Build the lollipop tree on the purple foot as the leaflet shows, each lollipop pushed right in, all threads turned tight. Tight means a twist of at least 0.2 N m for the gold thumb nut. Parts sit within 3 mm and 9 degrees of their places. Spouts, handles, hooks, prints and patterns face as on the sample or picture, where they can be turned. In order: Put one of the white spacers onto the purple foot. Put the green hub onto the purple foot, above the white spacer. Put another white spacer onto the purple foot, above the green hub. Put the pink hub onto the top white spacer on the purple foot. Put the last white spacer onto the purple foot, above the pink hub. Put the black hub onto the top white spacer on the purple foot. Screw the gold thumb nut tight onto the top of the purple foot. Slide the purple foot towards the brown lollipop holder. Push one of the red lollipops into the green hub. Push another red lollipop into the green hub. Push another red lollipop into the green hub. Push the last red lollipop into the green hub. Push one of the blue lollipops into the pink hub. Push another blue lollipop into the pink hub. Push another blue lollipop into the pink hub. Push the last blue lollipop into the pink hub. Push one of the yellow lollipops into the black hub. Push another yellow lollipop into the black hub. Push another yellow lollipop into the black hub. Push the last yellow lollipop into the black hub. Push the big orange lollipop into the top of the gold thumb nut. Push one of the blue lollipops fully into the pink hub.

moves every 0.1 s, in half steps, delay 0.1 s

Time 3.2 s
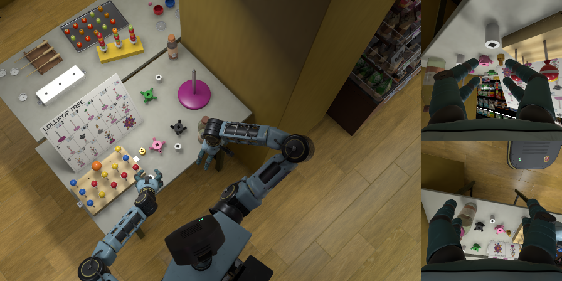C568 R513914399500600500442500419112t519434631i519566631m481566631r481434631e579832372 L448949385494568573400500493043t519529631i519471631m481471631r481529631e413896280

L500498497
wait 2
L499512502
L499528507500498500500
L500552513
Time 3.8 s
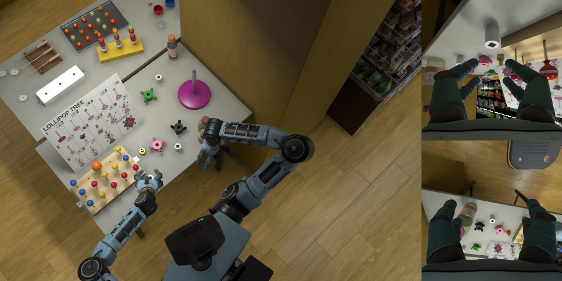C568 R513914399500600500442500419112t519434631i519566631m481566631r481434631e579832372 L448950385494568573400500492043t519529631i519471631m481471631r481529631e413896280

L499566517
L498566519e532528517
L499556514
L500536510
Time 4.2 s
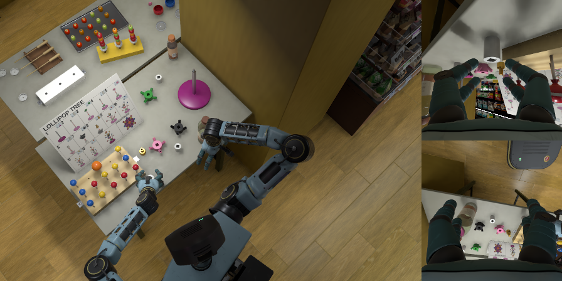C568 R513914399500600500442500419112t519434631i519566631m481566631r481434631e579832372 L447960388494568573400500492043t519529631i519470631m481470631r481529631e417901282

hold
hold
Lt500494500i500506500m500506500r500494500
Lt500488500i500512500m500512500r500487500
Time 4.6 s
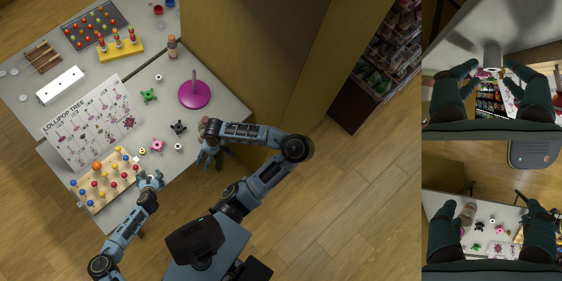C568 R513914399500600500442500419112t519434631i519566631m481566631r481434631e579832372 L447963389494568573400500492042t519529631i519471631m481471631r481529631e419902283

Lt500488500i500512500m500512500
Lt500497500i500506499m500506499r500495499
Lt500488495i500521492m500520492r500481492
Lt500476488i500537479m500534480r500466480
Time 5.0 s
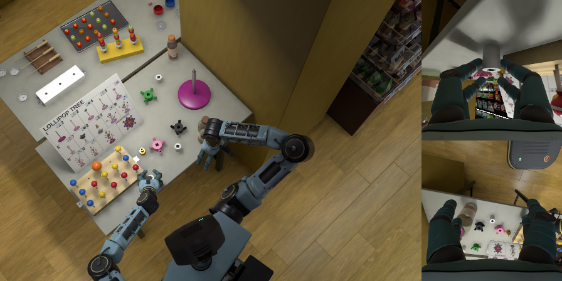C568 R513914399500600500442500419112t519434631i519566631m481566631r481434631e579832372 L447963389494568573400500492025t519521632i519479632m481482631r481518631e419902283

Lt500469482i500545469m500539471r500461471
Lm500528479r500472478
Lt500469483i500546468m500529479r500471478
hold
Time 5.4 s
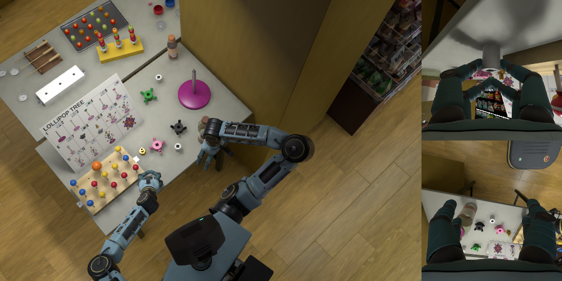C568 R513914399500600500442500419112t519434631i519566631m481566631r481434631e579832372 L447963389494568573400500492021t519518630i519480631m481495626r481505626e419902283

Lt500470484
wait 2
L500486497
L500470497
L499438494
L496408489e468454495
L486378476e451436485
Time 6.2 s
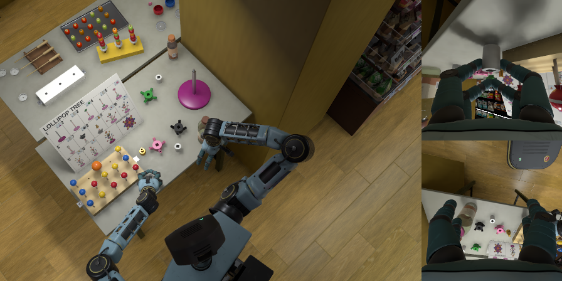C568 R513914399500600500442500419112t519434631i519566631m481566631r481434631e579832372 L447960389494568573400500492021t519518630i519480631m481495626r481505626e418901283

L474356459e439422468
L461350439e433418450
L449350422e430418427
L440360408e432420409
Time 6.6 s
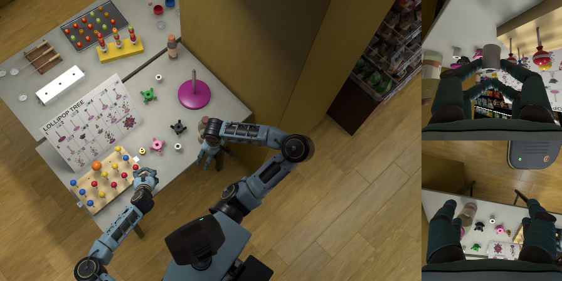C568 R513914399500600500442500419112t519434631i519566631m481566631r481434631e579832372 L444940385494568573400500491021t519518630i519480631m481495626r481505626e409891279

L432368396e438424394
L426378387e446428377
L423386381e458438366
L419394376e471442358
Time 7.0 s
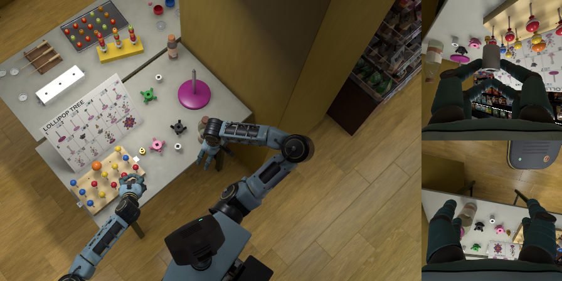C568 R513914399500600500442500419112t519434631i519566631m481566631r481434631e579832372 L434919370494568573400500491021t519518630i519480631m481495626r481505626e399879263

L416402374e483450347
L413410368e502454339
L412414365
L411420364
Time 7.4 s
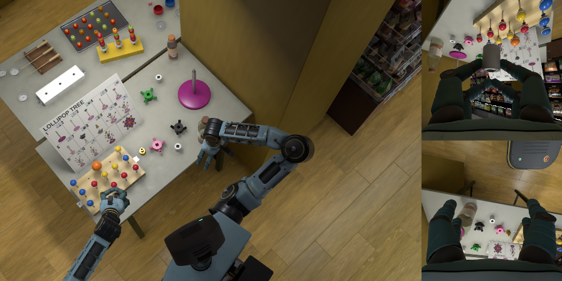C568 R513914399500600500442500419112t519434631i519566631m481566631r481434631e580832372 L421903351494568573400500492021t519518630i519480631m481495626r481505626e395870240

L411424364i500546467m500529478
L416434374
L426444387
L444460413
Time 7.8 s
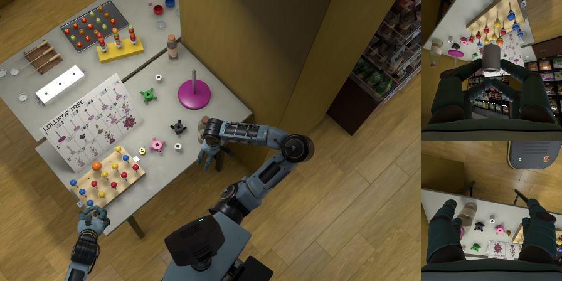C568 R513914399500600500442500419112t519434631i519566631m481566631r481434631e579832372 L407892331494568573400500492021t519518630i519480631m481495626r481505626e401867216

L460472438
R503500500 L477484464
hold
hold
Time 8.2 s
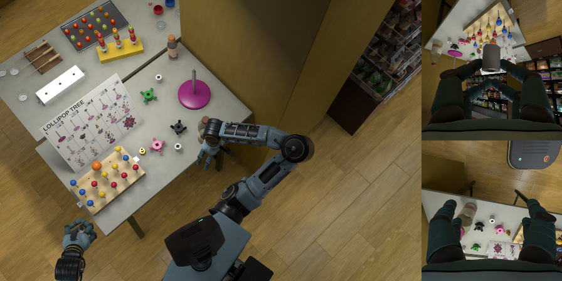C568 R513914398500600500442500419112t519434631i519566631m481566631r481434631e579832372 L399886319494568573400500492021t519518630i519480631m481495626r481505626e406867205

hold
hold
hold
B501498494
B503493485
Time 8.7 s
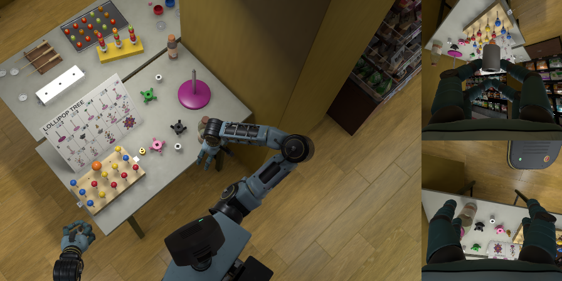C568 R513914399500600500442500419112t519434631i519566631m481566631r481434631e579832372 L399886319494568573400500492021t519518630i519480631m481495626r481505626e407867204

B505488473
B506483462
B508478452
B509474443
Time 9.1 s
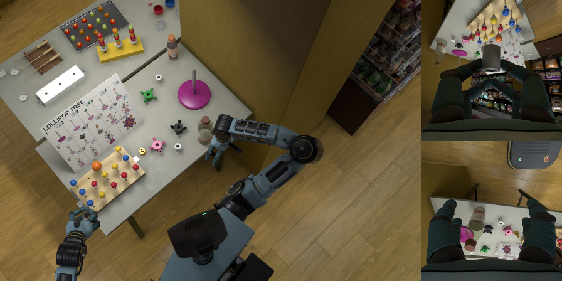C568 R524914403500600500435500424112t519434631i519566631m481566631r481434631e587832372 L404886334500568573400500500021t519518630i519480631m481495626r481505626e403867216

B510471435
R503500500 B511468428
B512465424
Lt500471485i500547466 B512463420
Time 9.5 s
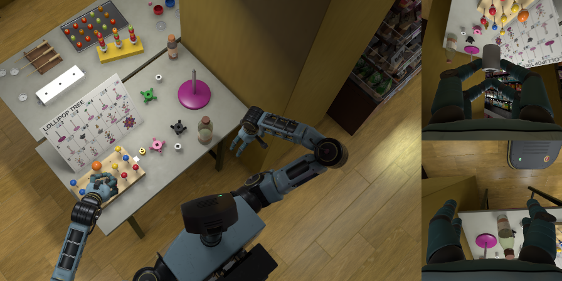C568 R552914411500600500422500438112t519434631i519566631m481566631r481434631e606832368 L420886366514568572402500520021t519518630i519480631m481495626r481505626e397867249

B512462417
B512462416
B512463418
B512464421
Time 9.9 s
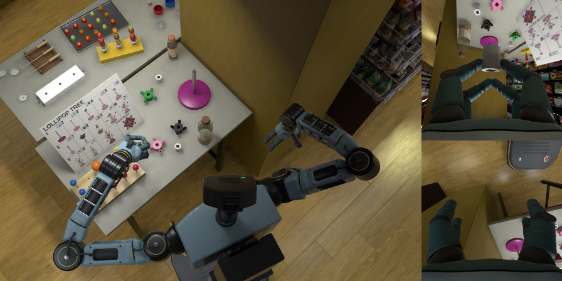C568 R593914414500600500408500461112t519434631i519566631m481566631r481434631e635832356 L454886405533568565411500545021t519518630i519480631m481495626r481505626e401867303

B511466425
B511469431
B510472438
B509476447
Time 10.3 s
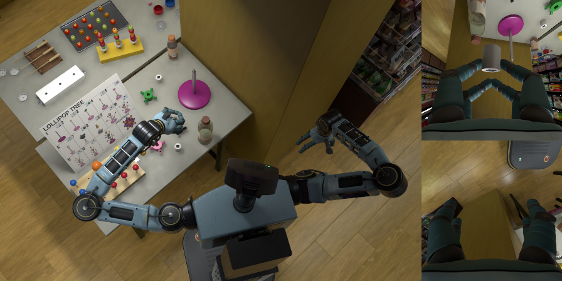C568 R620914409500600500402500478112t519434631i519566631m481566631r481434631e649832346 L482886426544568558420500560021t519518630i519480631m481495626r481505626e409867331

B507480456
B505485466
B504490477
B502495489
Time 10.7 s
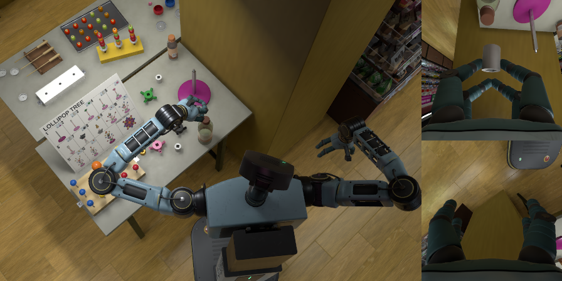C568 R637914403500600500400500490112t519434631i519566631m481566631r481434631e660832336 L502886436551568553428500569021t519518630i519480631m481495626r481505626e420867353

B505499496
B515500496
B529499492
B541497488
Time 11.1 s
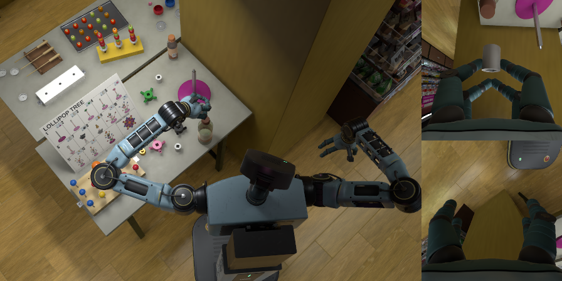C568 R638913404500600500400500492112t519434631i519566631m481566631r481434631e661832336 L504885439552568552429499571021t519518630i519480631m481495626r481505626e422867359

B550497485
B555497483
B556497483
B552497484
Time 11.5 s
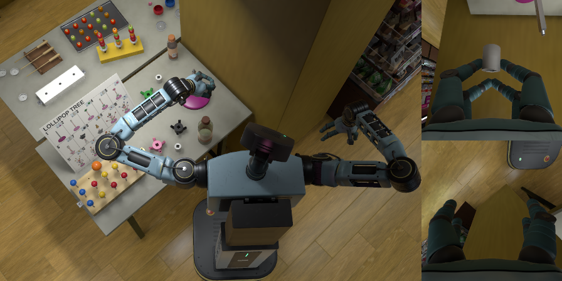C568 R641914422500600500400500497112t519434631i519566631m481566631r481434631e661832351 L509886464554568549433500574021t519518630i519480631m481495626r481505626e423867384

B545497486
B535498489
B522499494
hold
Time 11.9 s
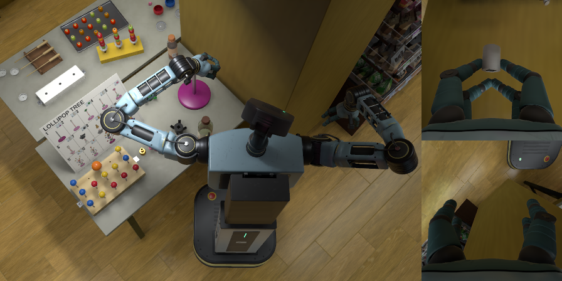C568 R645914437500600499400500500112t519434631i519566631m481566631r481434631e661832365 L513887483556568547435500576021t519518630i519480631m481495626r481505626e425867408

hold
hold
hold
Lt500471486i500547465
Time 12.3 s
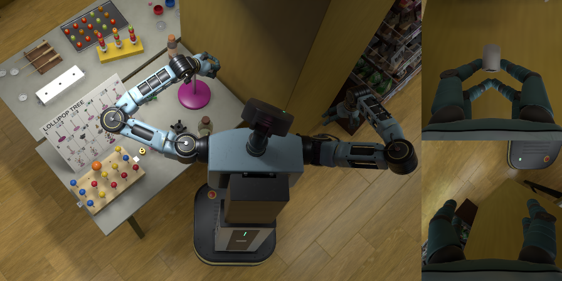C568 R644913436500600500400500500112t519434631i519566631m481566631r481434631e661832367 L513886482556568548435500576021t519518630i519480631m481495626r481505626e425867410

hold
hold
hold
hold
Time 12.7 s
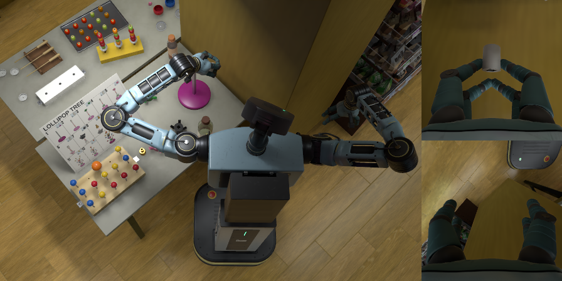C568 R645914437500600500400500500112t519434631i519566631m481566631r481434631e661832367 L513886483556568547435500576021t519518630i519481631m481495626r481505626e425867411

hold
hold
L489496504499506502500
L477494507499512502500
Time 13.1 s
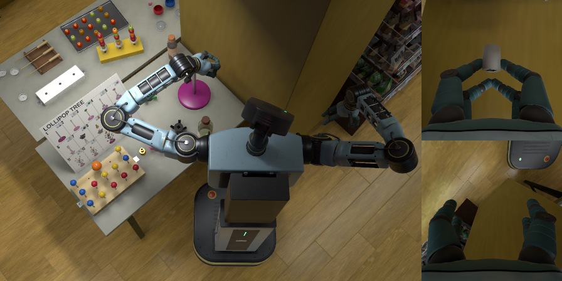C568 R645914437500600500400500500112t519434631i519566631m481566631r481434631e662832367 L513886483556568547435500576021t519518630i519481631m481495626r481505626e425867411

L456490517496526505500
L443492524496542505500
L430500531495560506500
L426512536495576503500
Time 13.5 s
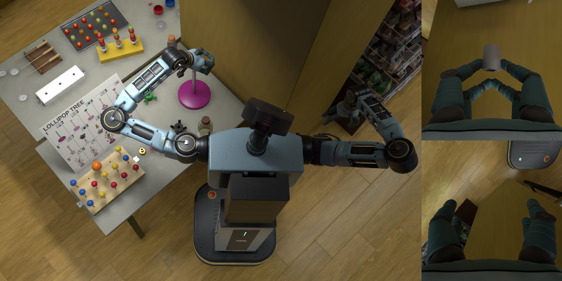C568 R645914437500600500400500500112t519434631i519566631m481566631r481434631e661832367 L506885487561571534451500587021t519518630i519481631m481495626r481505626e425867411

L430530534497584500500
L439548529498588496500
L456566521499580492500
L469576514500568490500
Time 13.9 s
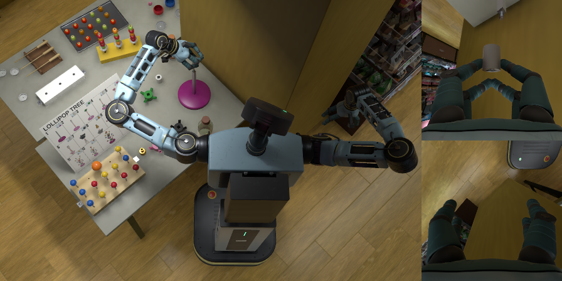C568 R644914437500600500400500500112t519434631i519566631m481566631r481434631e661832367 L497890491570571506488502599021t519518630i519481631m481495626r481505626e428869418

L482570506501548493500
L492556501
L497534498
L500518497
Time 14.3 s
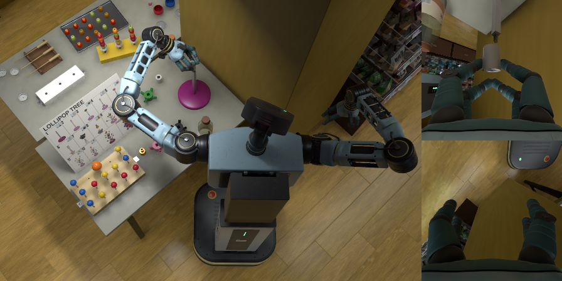C568 R644914437500600500400500500112t519434631i519566631m481566631r481434631e661832367 L494901492572568488514503599021t519518630i519481631m481495626r481505626e433874426

L500506497502502501500
hold
hold
hold
hold
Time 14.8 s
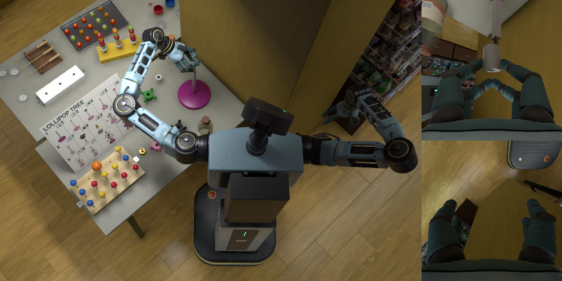C568 R645914437500600500400500500112t519434631i519566631m481566631r481434631e661832367 L494902492572569487515502599021t519518630i519481631m481495626r481505626e433874426

hold
L501498498
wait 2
L508500503500502500500
L513504510500504500500
L513512510
L508522506
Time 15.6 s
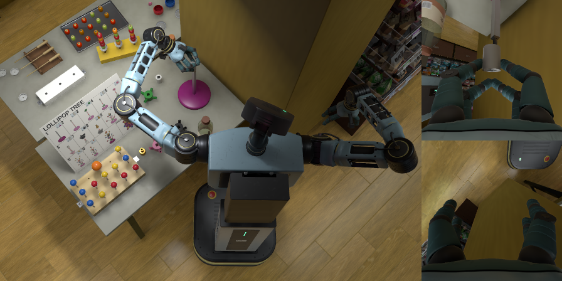C568 R644914437500600500400500500112t519434631i519566631m481566631r481434631e661832367 L494902493572569487516502599021t519518630i519481631m481495626r481505626e434874427

L503530500
L501538498
L500550497
L500564497
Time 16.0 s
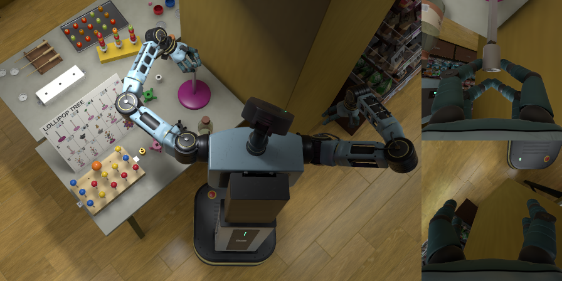C568 R645914437500600500400500500112t519434631i519566631m481566631r481434631e661832367 L496906494571569486517502598021t519518630i519481631m481495626r481505626e435876428

L500580497
L501594498e504524501
L501604498
L501610498
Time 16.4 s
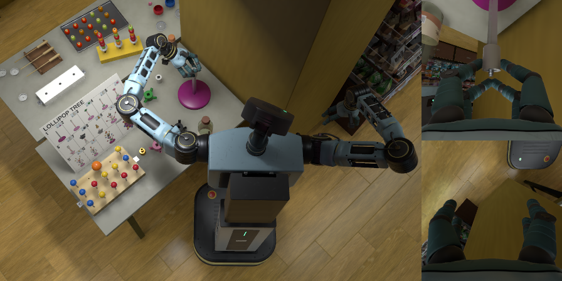C568 R644914437500600500400500500112t519434631i519566631m481566631r481434631e661832367 L495918493571568486517503598021t519518630i519481631m481495626r481505626e435879428

L501612498
L501612498i500547464
L501610498
L501608498
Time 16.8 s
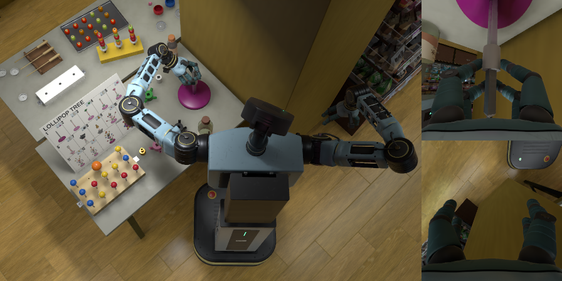C568 R644914437500600500400500500112t519434631i519566631m481566631r481434631e661832367 L496937493572568486517503598021t519518630i519481631m481495626r481505626e438886429

L501602498
L501594498
L501576498
L501556498
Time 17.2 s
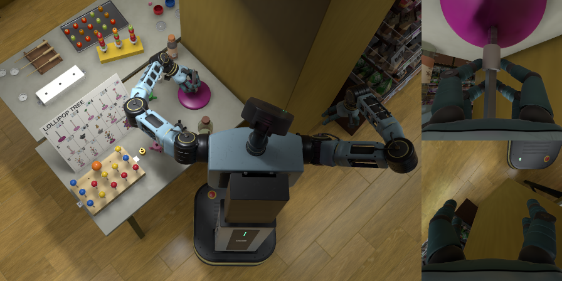C568 R644914437500600500400500500112t519434631i519566631m481566631r481434631e661832367 L495951493572568486517503598021t519518630i519481631m481495626r481505626e441891430

L501532498
hold
hold
hold
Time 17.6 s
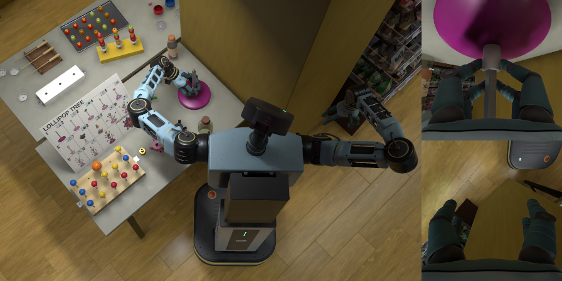C568 R644914437500600500400500500112t519434631i519566631m481566631r481434631e661832367 L496958493571569486517502598021t519518630i519481631m481495626r481505626e443894431

hold
L497498490500506500500
L492498481501512498500
L486498469500520500500
L481500460498526499500
